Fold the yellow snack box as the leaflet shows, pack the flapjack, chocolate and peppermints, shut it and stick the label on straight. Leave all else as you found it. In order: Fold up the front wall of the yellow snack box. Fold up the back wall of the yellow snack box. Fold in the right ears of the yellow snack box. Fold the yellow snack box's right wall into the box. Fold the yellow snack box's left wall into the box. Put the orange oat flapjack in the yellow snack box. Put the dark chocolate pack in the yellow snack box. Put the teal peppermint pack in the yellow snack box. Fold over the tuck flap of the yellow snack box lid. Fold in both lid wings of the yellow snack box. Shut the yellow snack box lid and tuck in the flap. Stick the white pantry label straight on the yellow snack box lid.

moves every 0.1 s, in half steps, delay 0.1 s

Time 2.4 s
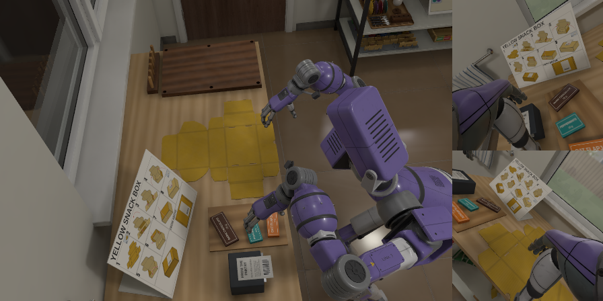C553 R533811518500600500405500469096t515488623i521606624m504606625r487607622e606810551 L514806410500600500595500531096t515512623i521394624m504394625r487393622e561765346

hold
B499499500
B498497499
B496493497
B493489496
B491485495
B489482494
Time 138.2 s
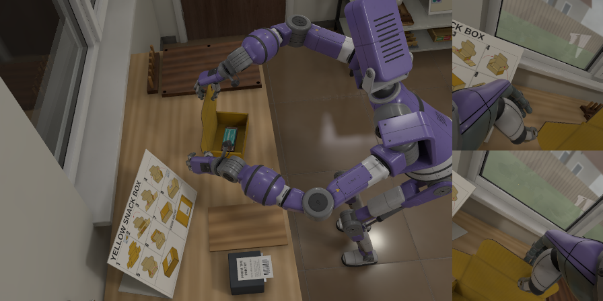C553 R464791533486599502402486513027t515526624i521568626m504568625r487568621e550757581 L457814482486558580598496521027t515474625i521432625m504432625r487432622e555792414

hold
hold
Rt500505500i500494500m500496500r500496500
hold
Rt500505500i500494500m500495500r500496500
Rt500504500i500494500m500495500r500496500
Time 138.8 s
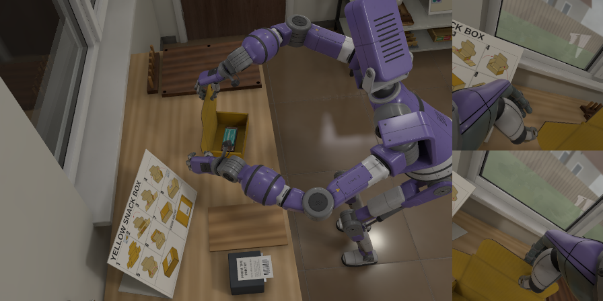C553 R464791533486599502402486513017t515531624i521562626m504564625r487564621e550757581 L457814482486558580598496521027t515474625i521432625m504432625r487432622e555792414

Rt500504500i500494500m500495500r500496500
Rt500504500i500494500m500495500r500496500
Rt500504500i500493499m500495500r500496500
Rt500504500i500494499m500495500r500496500
Rt500504500m500495500r500496500
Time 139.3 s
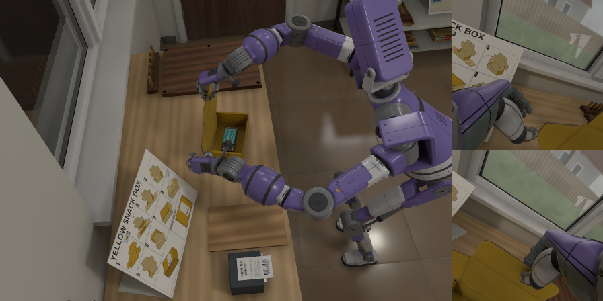C553 R464791533486599502402486513003t515537624i521553625m504556625r487558621e550757581 L457814482486558580598496521027t515474625i521432625m504432625r487432622e555792414

Rt499500500i500499500m500495500r500496500
Rt500505498i500497499m500499499r500493500
Rt502516494i499491496m500498498r500493500
Rt503526489i499485494m500495497
Rt503527488i499485493m500494497r501495498
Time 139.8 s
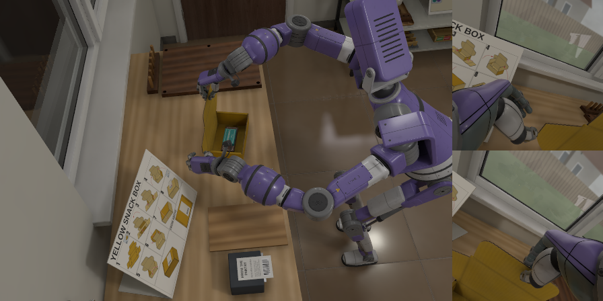C553 R464791533486599502402486513000t515539624i522551625m504553624r486552623e550757581 L457814482486558580598496521027t515474625i521432625m504432625r487432622e555792414

Rt503527488i498484493r502493497
hold
Rr501494497
hold
hold
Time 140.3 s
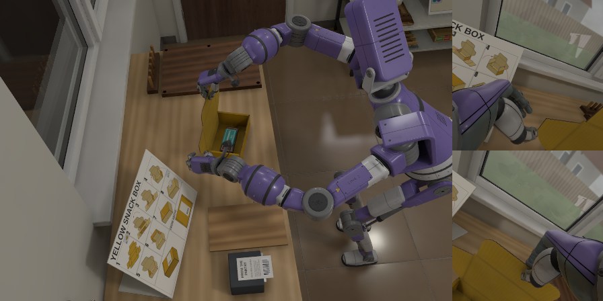C553 R464791533486599502402486513000t514539624i517551625m504552624r487550622e550757581 L457814482486558580598496521027t515474625i521432625m504432625r487432622e555792414

hold
hold
Ri503483492
hold
R500498500
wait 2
R511500499503502512500
R521502499504502527500
R525504497505500532500
R525508497504500534500m500496498
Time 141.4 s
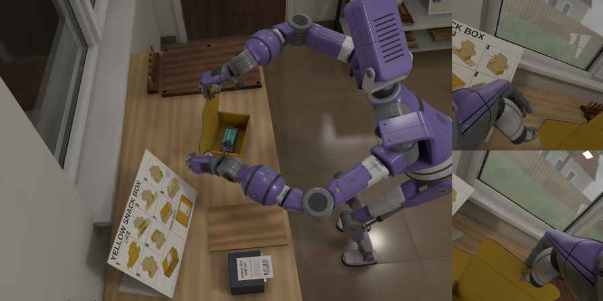C553 R467792533474596504405473513000t514539624i518552625m504552624r487551622e553759587 L457814482486558580598496521027t515474625i521432625m504432625r487432622e555792414

R524510496502500532500
R522514497504500531500
R520520498505500532500
R520524498505500532500e507524513
R517528498504502531500
